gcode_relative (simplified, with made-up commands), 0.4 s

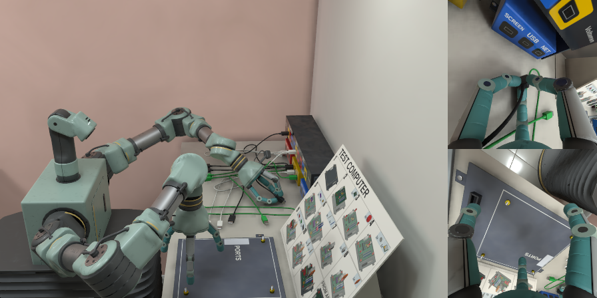R 388 -272 83, 0 0 -100, 0 100 0, 142, tips 0 -82 147, 71 41 147, -71 41 147. L 652 120 26, 74 -36 -57, 44 -37 82, 12, tips 0 16 144, 10 -5 142, -12 -8 143. Base. Camera 446 -1233 805, 2 91 -41, 100 -2 0

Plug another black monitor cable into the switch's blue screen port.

T1 G91 G1 X0.0 Y-0.3 Z-0.1
T2 G91 G1 X-0.1 Y-0.4 Z0.4 A0.0 B0.0 C0.0 S14.0
T2 M100 (thumb) 0.0 11.6 6.4
T2 M100 (index) 14.1 -7.9 9.8
T2 M100 (middle) -13.8 -8.4 9.6
